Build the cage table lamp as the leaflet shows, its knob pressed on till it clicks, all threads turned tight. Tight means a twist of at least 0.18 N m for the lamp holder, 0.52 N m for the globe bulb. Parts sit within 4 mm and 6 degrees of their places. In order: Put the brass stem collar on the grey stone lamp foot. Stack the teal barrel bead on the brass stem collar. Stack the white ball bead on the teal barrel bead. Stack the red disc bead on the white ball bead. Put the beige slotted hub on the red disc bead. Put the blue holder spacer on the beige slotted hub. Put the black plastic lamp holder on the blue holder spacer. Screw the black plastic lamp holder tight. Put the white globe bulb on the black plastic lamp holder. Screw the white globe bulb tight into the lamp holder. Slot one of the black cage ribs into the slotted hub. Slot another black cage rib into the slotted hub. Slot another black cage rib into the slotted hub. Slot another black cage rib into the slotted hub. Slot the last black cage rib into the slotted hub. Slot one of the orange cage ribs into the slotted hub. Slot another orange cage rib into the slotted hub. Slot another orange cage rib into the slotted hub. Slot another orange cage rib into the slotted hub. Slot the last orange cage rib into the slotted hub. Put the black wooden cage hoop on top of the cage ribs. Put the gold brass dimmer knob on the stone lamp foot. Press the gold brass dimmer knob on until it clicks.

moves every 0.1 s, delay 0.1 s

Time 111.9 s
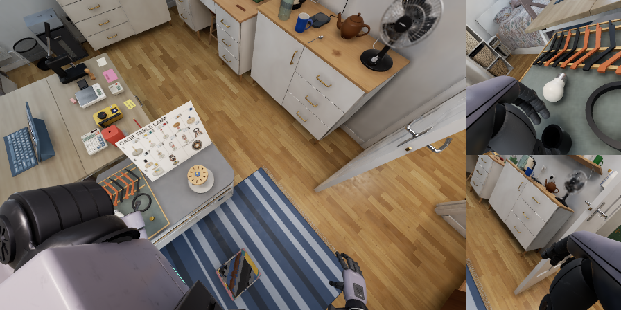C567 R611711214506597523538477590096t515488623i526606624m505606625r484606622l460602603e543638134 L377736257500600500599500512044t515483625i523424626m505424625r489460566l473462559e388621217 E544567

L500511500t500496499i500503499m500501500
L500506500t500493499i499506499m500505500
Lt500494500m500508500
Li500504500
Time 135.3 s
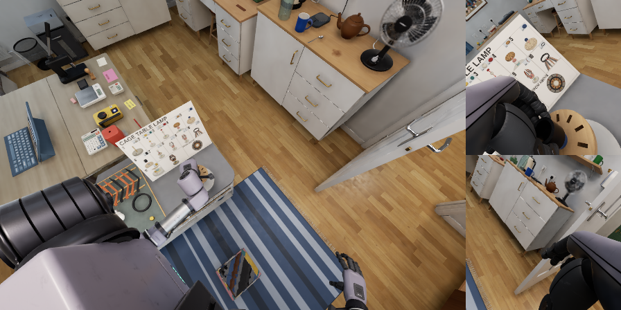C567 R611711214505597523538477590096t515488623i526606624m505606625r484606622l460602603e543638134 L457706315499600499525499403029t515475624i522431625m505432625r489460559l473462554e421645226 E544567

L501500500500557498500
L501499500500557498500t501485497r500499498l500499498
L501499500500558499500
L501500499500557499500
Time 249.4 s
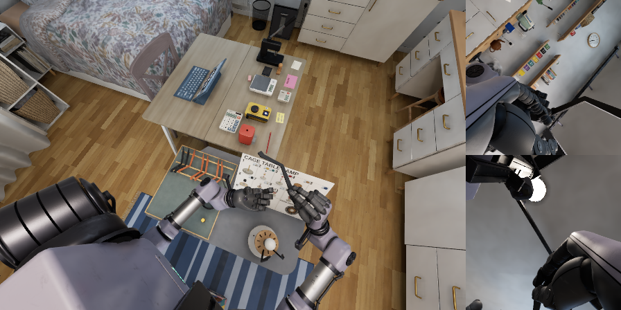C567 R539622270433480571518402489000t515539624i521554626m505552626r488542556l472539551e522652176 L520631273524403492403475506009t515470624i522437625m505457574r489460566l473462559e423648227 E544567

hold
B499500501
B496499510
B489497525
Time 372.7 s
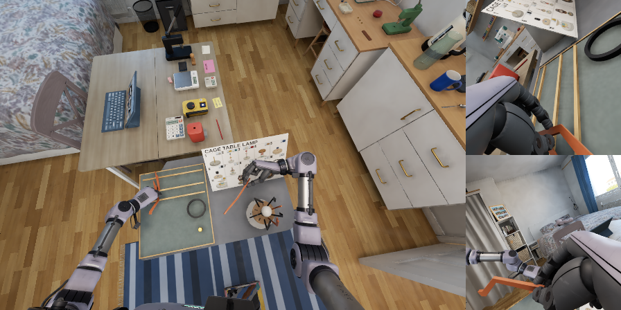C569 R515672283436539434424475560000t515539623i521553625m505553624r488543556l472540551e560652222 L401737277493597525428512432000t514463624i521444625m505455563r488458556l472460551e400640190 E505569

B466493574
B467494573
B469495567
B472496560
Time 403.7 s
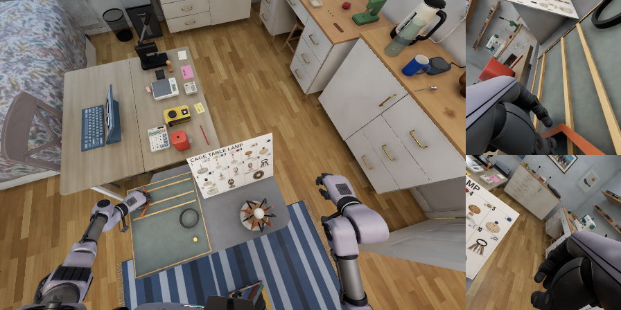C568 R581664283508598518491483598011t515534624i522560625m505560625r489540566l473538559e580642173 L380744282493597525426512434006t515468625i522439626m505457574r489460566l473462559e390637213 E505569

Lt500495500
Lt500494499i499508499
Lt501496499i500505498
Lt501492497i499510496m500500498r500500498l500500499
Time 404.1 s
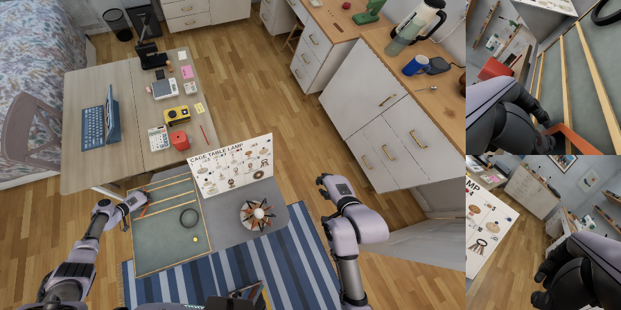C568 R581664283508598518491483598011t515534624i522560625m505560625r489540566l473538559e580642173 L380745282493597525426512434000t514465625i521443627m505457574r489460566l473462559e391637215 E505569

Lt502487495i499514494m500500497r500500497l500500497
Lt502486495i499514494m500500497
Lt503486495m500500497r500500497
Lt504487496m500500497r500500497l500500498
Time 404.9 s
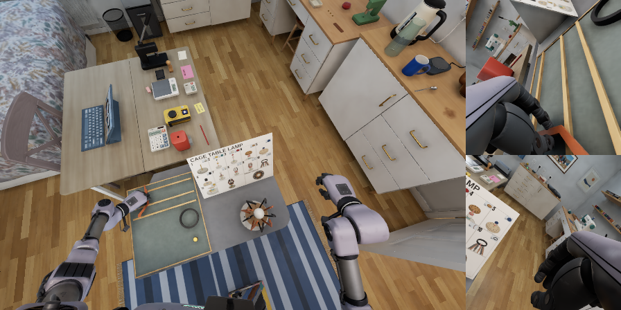C568 R581664283508598518491483598011t515534624i522560625m505560625r489540566l473538559e580642173 L380745282493597525426512434000t513464624i521445626m505456567r489460559l473462554e391637215 E505569

Lm500500497r500499498l500499498
R499500500500499501500t500498500i500502500m500502500 L499499500
R492498500500494505500 L499491500
R484495499500489510500 L500482500t505487496m500499498r500499499l500499498
R475492497501483516500 L502474499498500498500
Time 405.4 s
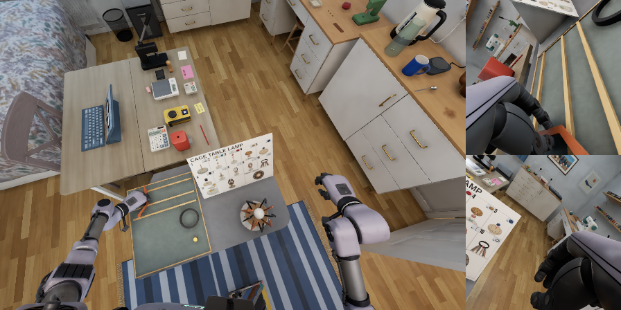C568 R579664283505598518488483598014t515532624i522561625m505561625r489540566l473538559e583640172 L380744282493597525426512434000t513464624i521445626m505456564r488459557l473461552e390637213 E505569

R467490497501479521500 L504468500495501495500
R462488496501477524500 L510463502488502488500
R460486496501476525500 L515460503482502481500
R458485494502476527500 L520458502477502478500
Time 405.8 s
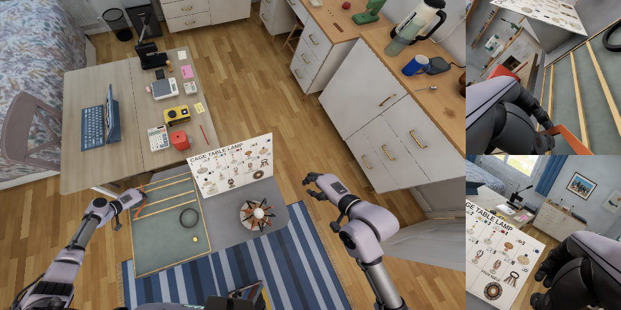C568 R565660282474595516466475591015t515532624i522562625m505562625r489540566l473538559e604627173 L382731282502599516426512434000t514464624i521445626m505455562r488458556l472460551e382630205 E505569

R459484493503478527500 L524460501475502478500
R460484492505478527500 L528461500474501478500
R460483491507478528500 L531461501474501478500
R461482491510479528500 L533464501474501478500
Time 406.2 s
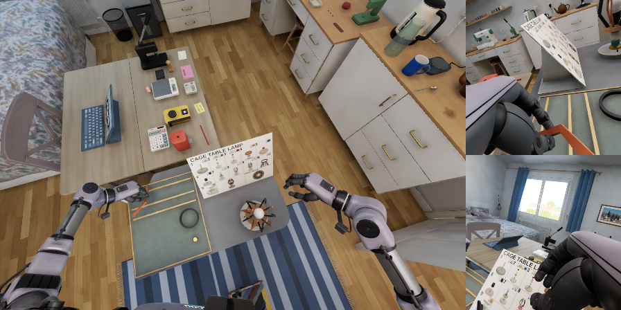C568 R546653278437577505451455575015t515532624i522562625m505562625r489540566l473538559e611624181 L394713281532593482428511431000t514464624i521445626m505455562r488458556l472460551e378626211 E505569

R463482491511479527500 L535466500473501479500
R465483491513480527500 L537467499473501479500
R466484491515481527500 L538467499473501479500
R467485490517482525500 L539469499474501480500
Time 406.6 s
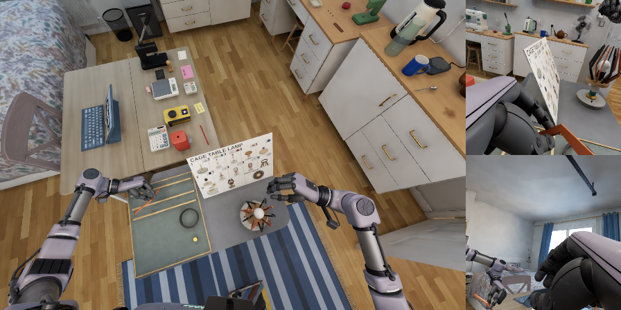C568 R529644274412547492455426550015t515532624i522562625m505562625r489540566l473538559e595639188 L409697279556566450430505429000t514464624i521445626m505455562r488458556l472460551e381629219 E505569

R468486490518482525500 L540470499474502480500
R471487492517485522500 L540472499474502480500
R474489493517487520500 L542472498473502480500
R480492494513490515500 L542472497472502481500
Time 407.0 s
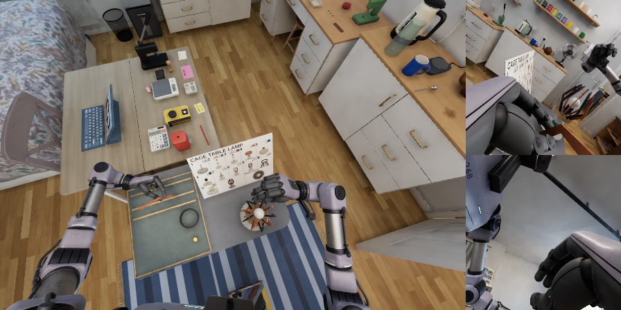C568 R515637269404518478477405520015t515532624i522562625m505562625r489540566l473538559e571650198 L427683278568524431429497430000t514464624i521445626m505455562r488458556l472460551e389635224 E505569

R486494496509493511500 L542472496472502481500
R493497498505496505500 L543473496472503481500
R498499500502499501500 L542474495473503482500
L544474495473503482500
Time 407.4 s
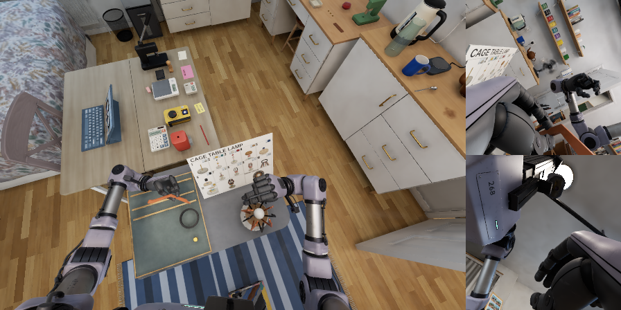C568 R509634267405506469493400504015t515532624i522562625m505562625r489540566l473538559e559652204 L445669276565475428424490435000t514464624i521445626m505455562r488458556l472460551e399642223 E505569

L542474495472504482500
L543473495471505482500
L543474494472505483500
L542475493473505484500
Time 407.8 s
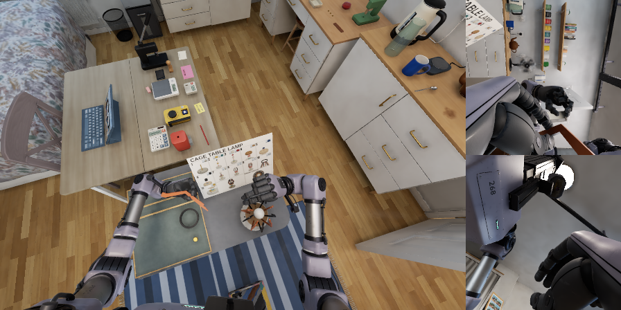C568 R509634267405506469492400504015t515532624i522562625m505562625r489540566l473538559e559652204 L463655274548432444417486446000t514464624i521445626m505455562r488458556l472460551e412648215 E505569

L540475493473506484500
L537476494475506486500
L532479495478505488500
L523485497484504491500
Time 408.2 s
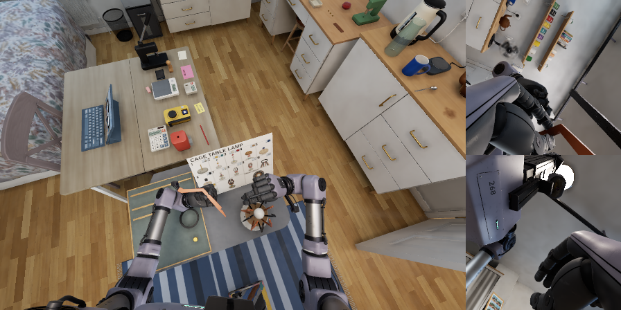C568 R509634267405506469492400504015t515532624i522562625m505562625r489540566l473538559e559652205 L479643272525407473410488459000t514464624i521445626m505455562r488458556l472460551e429651202 E505569

L516490497489503494500
R500500500 L508495499494501498500
hold
hold
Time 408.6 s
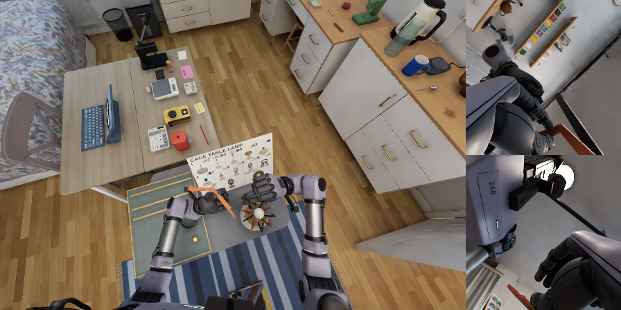C568 R509634267405506469492400504015t515532624i522562625m505562625r489540566l473538559e559652204 L486638272514402490407490465000t514464624i521445626m505455562r488458556l472460551e438650194 E505569

hold
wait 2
R499500499
hold
hold
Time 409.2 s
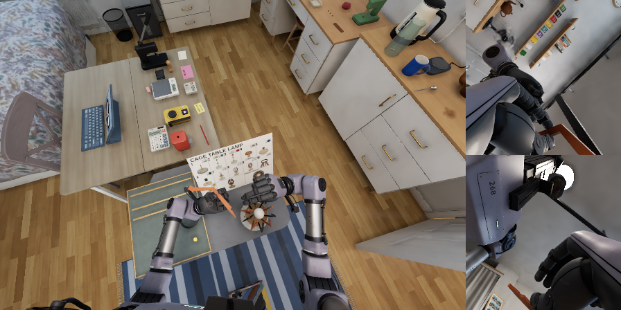C568 R509634267405506469492400504015t515532624i522562625m505562625r489540566l473538559e559652204 L487638272515402490407490465000t514464624i521445626m505455562r488458556l472460551e438650194 E505569

hold
R493500497499502500500
R485501494499504500500
R482501493499504501500
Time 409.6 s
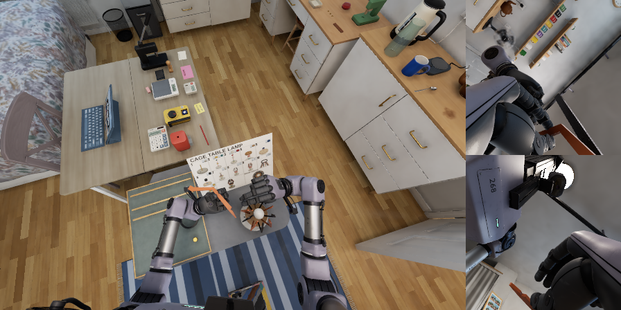C568 R506634266404506471492400505015t515532624i522562625m505562625r489540566l473538559e558652203 L487638272515402490407490465000t514464624i521445626m505455562r488458556l472460551e438650194 E505569

R482501494499503501500
R484501495
R485501496
R489501497
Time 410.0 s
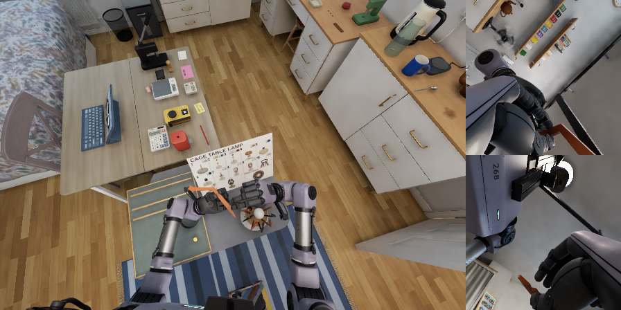C568 R499635264403505475494400506015t515532624i522562625m505562625r489540566l473538559e549652198 L486638272515402490407490465000t514464624i521445626m505455562r488458556l472460551e438650194 E505569

R493500498t500501500i500498500m500498500
Rt500504500i500495500m500495500
Rm500495500
Rt500504500i500495500m500495500
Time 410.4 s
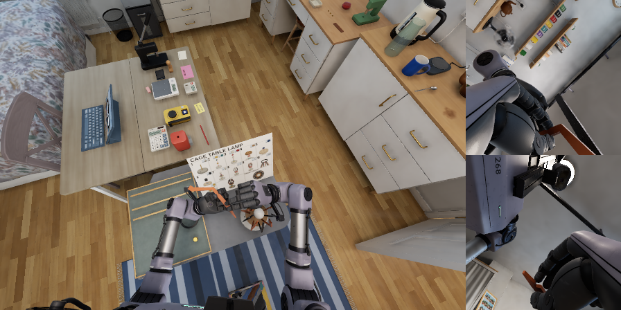C568 R496635263403505474494400506010t515534624i522559625m505559625r489540566l473538559e545652197 L486638272515402490407490465000t514464624i521445626m505455562r488458556l472460551e438650194 E505569

Rt500504500i500495500m500495500
Rt500504500i500495500m500495500
Rt500504500i500495500m500495500
Rt501509497i500495498m500496497r500500499l500500499
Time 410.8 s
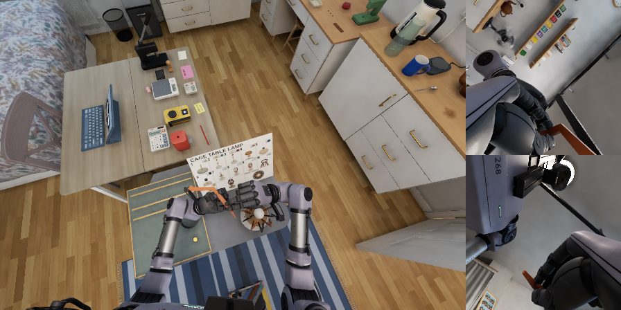C568 R496635263403505474494400506002t515537625i521554626m505554626r489540566l473538559e545652197 L486638272515402490407490465000t514464624i521445626m505455562r488458556l472460551e438650194 E505569

Rt502520492i499491496m500492495r500500497l500500497
Rt504528486i499488493m500488492
Rt504526488i499487494r500500497
Rt504526488i499485493m500486492r500500497l500500498
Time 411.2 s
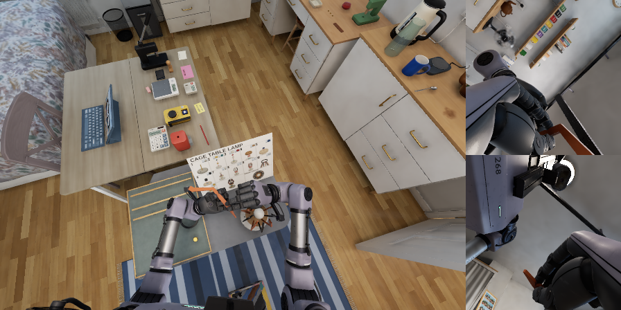C568 R496635263403505474494400506000t515540624i521554625m505554625r489540563l473538557e545652197 L487638272515402490407490465000t514464624i521445626m505455562r488458556l472460551e438650194 E505569

Ri499485494l500500498
Rm500486493r500500497l500500498
Rr500501497l500500498
hold
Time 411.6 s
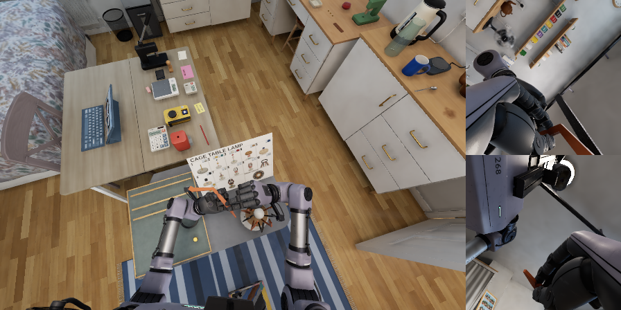C568 R496635263403505474494400506000t515539624i521553625m505553625r489540560l473538555e545652197 L487638272515402490407490465000t514464624i521445626m505455562r488458556l472460551e438650194 E505569

Rr500501498l500501498
Lt503489497i499510496r500499499
Rr500501498l500501498 Lt501496499i500503499r500499500
Lt500501500i500499500r500501500
Lr500501501
Rr500501499l500501499 Lt500501500
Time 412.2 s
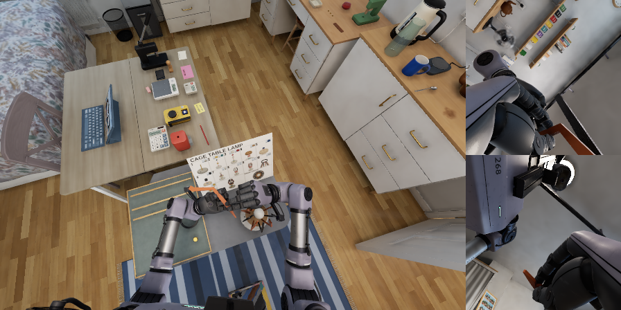C568 R496635263403505474494400506000t515539624i521553625m505553625r488542556l473539552e545652197 L486638272515402490407490465000t514465624i521444626m505455562r488457556l472460551e438650194 E505569

Lt500501500i500499500
Lt500503500i500497500
Lt501507500i501492500m500501503r500501502l500501503
Lt501505500i501494500m500501506r500501505l501502505
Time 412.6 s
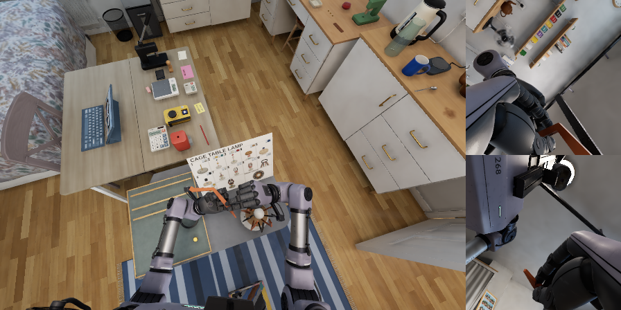C568 R496635263403505474494400506000t515539624i521554625m505553625r488543555l472540551e545652197 L486638272515402490407490465003t514467624i521442626m505455562r488458557l472460551e438650194 E505569

Lt501502500m500500507r500502506l501502506
Lm500500506r500501506l500501505
Lt500499500i500501500m500500506l500500504
Lr500500503
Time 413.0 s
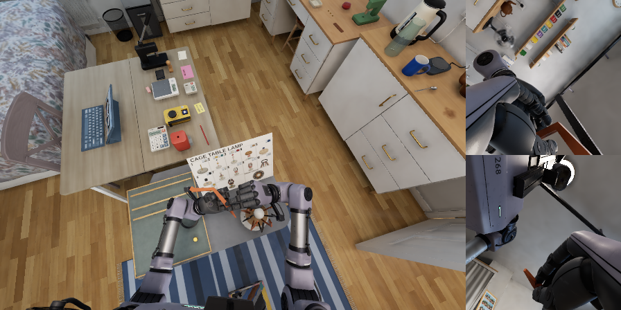C568 R496635263403505474494400506000t515539624i521554625m505553625r488543555l472540551e545652197 L486638272515402490407490465010t515471624i522436626m505456570r489460563l473462557e438650194 E505569

hold
L500501500m500500501
L499507500
L498513501
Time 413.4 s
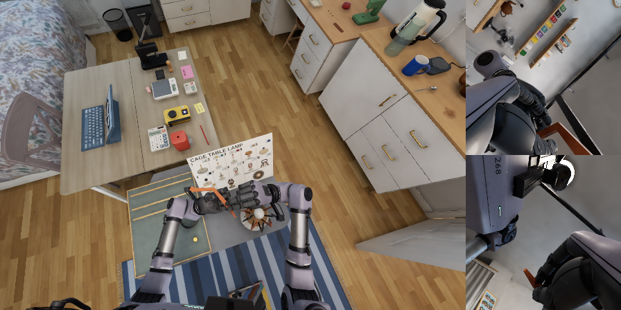C568 R496635263403505474494400506000t515539624i521554625m505553625r488543555l472540551e545652197 L486639272515402490407490465009t515471624i522437626m505456574r489460566l473462559e438650194 E505569

L498516502
R500498500 L498517502
R500489500 L498514502
R499480500501500500500 L498510501
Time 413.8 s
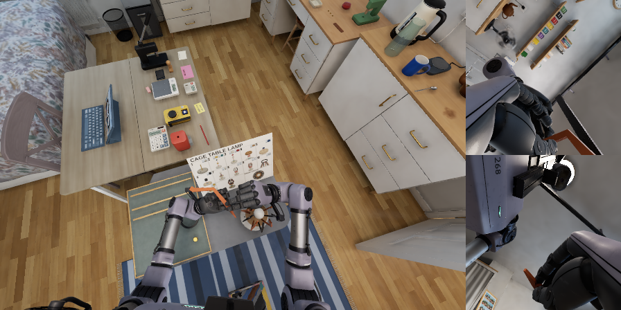C568 R496634263403505474493400506000t515539624i521554625m505553625r488543555l472540551e545652197 L486646273515402490407490465009t515471624i522437626m505457574r489460566l473462559e438651197 E505569

R499477500
R500480501500500500500
R501488500499500500500
hold
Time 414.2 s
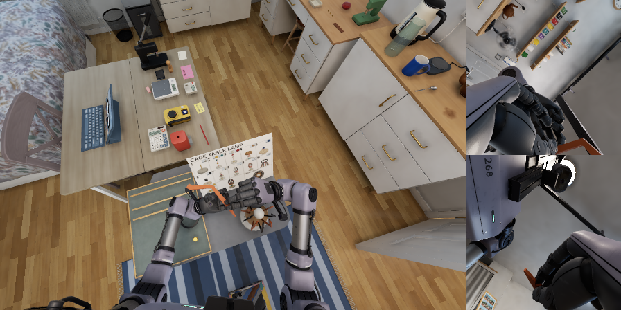C568 R496625263403505474493400505000t515539624i521554625m505553625r488543555l472540551e544652197 L485647273515402490407490465009t515471624i522437626m505457574r489460566l473462559e437651199 E505569

hold
hold
B498500504
B494499514
B488498528
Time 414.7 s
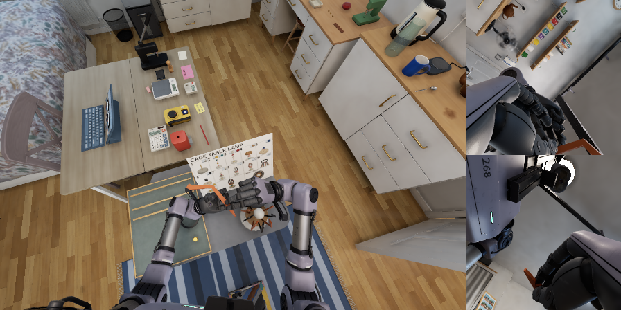C568 R496625263404505474493400506000t515539624i521554625m505553625r488543555l472540551e545652197 L485647273515402490407490465009t515471624i522437626m505457574r489460566l473462559e437651199 E505569

L500501499 B481497542
B476496554
B473494563
B470492570
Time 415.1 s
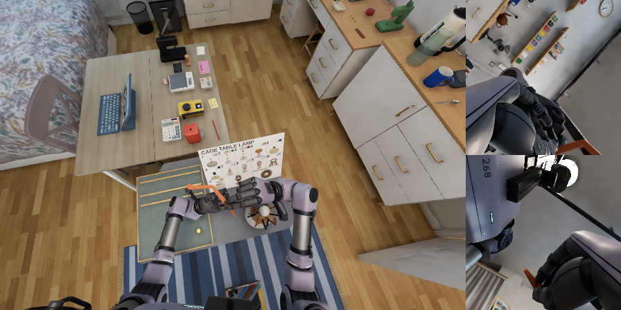C569 R501627258404505472493400506000t515539624i521554625m505553625r488543555l472540551e551654193 L489650267515402490408490462009t515471624i522437626m505457574r489460566l473462559e443654192 E505569

B469492572
B468493574
B469495572
B473496563
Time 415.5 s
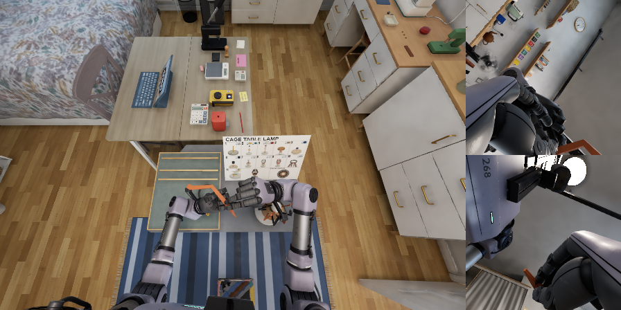C569 R497623263405505470493400505000t515539624i521554625m505553625r488543555l472540551e548650199 L486646272515402491409490461009t515471624i522437626m505457574r489460566l473462559e441650196 E505569

B477496553
B481497543
B487498530
B494499514
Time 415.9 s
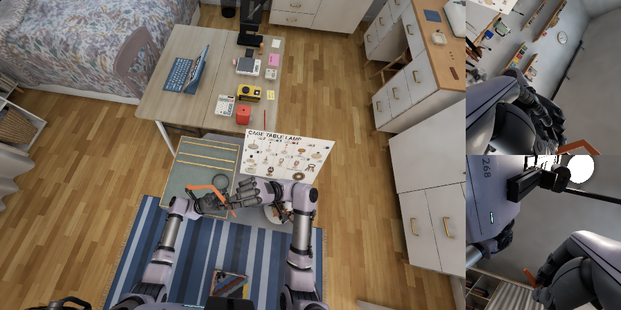C569 R498626261404505473493400506000t515539624i521554625m505553625r488543555l472540551e547654196 L487649271515402490407489464009t515471624i522437626m505457574r489460566l473462559e440653197 E505569

B497501508
B494503515
B488506530
B481508545
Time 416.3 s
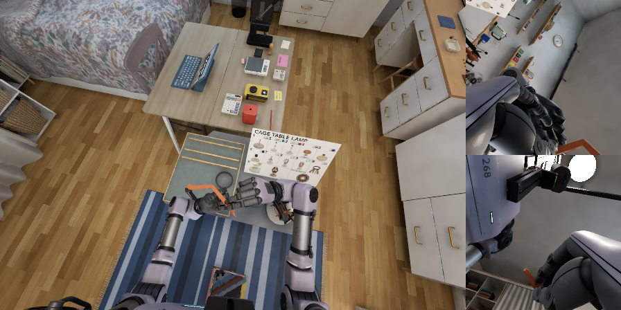C569 R500629263404505473493400506000t515539624i521554625m505553625r488543555l472540551e549656197 L489651273515402490407490464009t515471624i522437626m505457574r489460566l473462559e442655198 E505569

B476508557
B471508566
B469508571
B468509574
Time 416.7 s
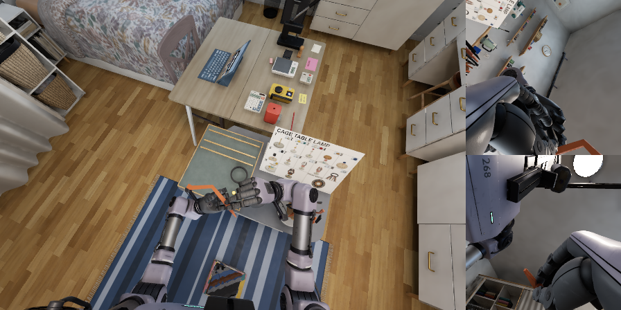C569 R497626259404505472493400506000t515539624i521554625m505553625r488543555l472540551e547653195 L485648269515402490408490462009t515471624i522437626m505457574r489460566l473462559e440652193 E505569

B469511573
B472512569
B475511562
B479508550
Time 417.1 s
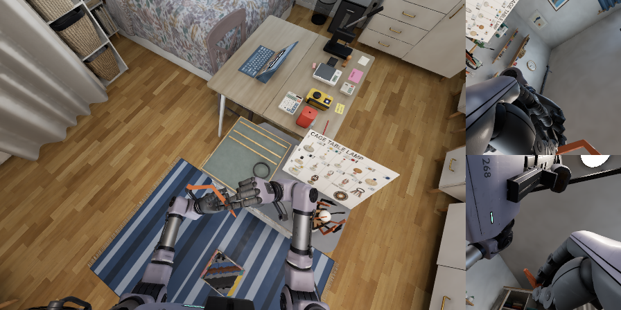C569 R497625260404505472493400506000t515539624i521554625m505553625r488543555l472540551e547652195 L486648269515402490408489463009t515471624i522437626m505457574r489460566l473462559e439651195 E505569

B484506538
B490504525
hold
hold
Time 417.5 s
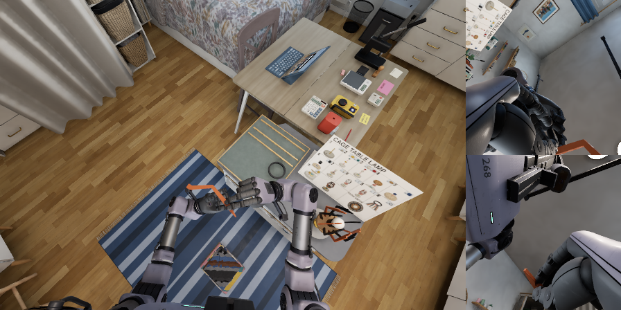C569 R499625263404505473493400506000t515539624i521554625m505553625r488543555l472540551e548652198 L487647272515402490407489464009t515471624i522437626m505457574r489460566l473462559e441651198 E505569

hold
R511503502500501499500 B499500501
R522507504500503497500
R535512505499504495500
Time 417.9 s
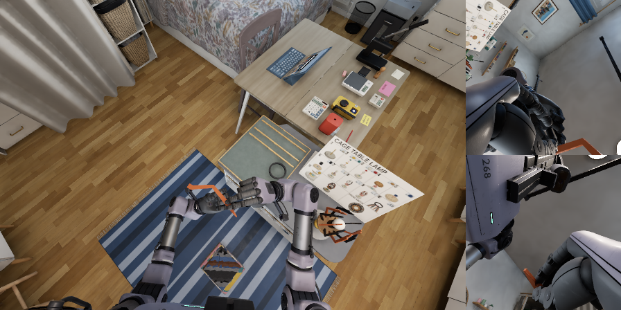C568 R500628263403505475493400506000t515539624i521554625m505553625r488543555l472540551e550654197 L488650273515402490407490464009t515471624i522437626m505457574r489460566l473462559e440654199 E505569

R543514507499505495500
R548516508499505494500
R548516507498504493500
R548517507496504492500
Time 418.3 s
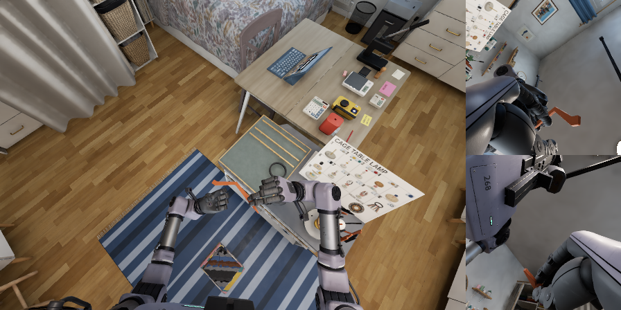C568 R518634266403513481485401508000t515539624i521554625m505553625r488543555l472540551e575652197 L488650273515402490407490465009t515471624i522437626m505457574r489460566l473462559e440653199 E505569

R549518507495503491500
R549518506495503491500
R549518506494503491500
R549518505493502490500
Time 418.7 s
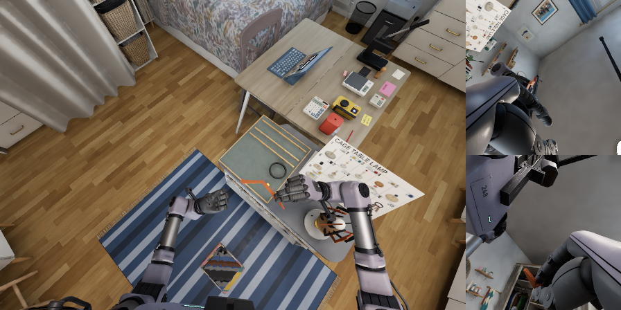C568 R539641269404525485473405515000t515539624i521554625m505553625r488543555l472540551e598642198 L488650273515402490407490465009t515471624i522437626m505457574r489460566l473462559e440653199 E505569

R548518504493502490500
R549519504493502490500
R549519504492503489500
R548519503492503489500
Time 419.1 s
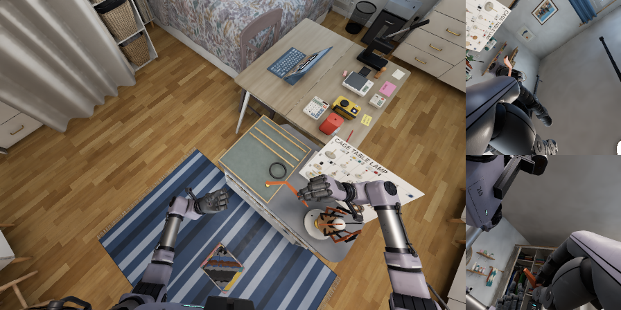C568 R561650271408537486461412526000t515539624i521554625m505553625r488543555l472540551e611632199 L488650273515402490407490465009t515471624i522437626m505457574r489460566l473462559e440653199 E505569

R548519502491503489500
R549519502490503488500
R548518501490503488500
R548519500489504487500
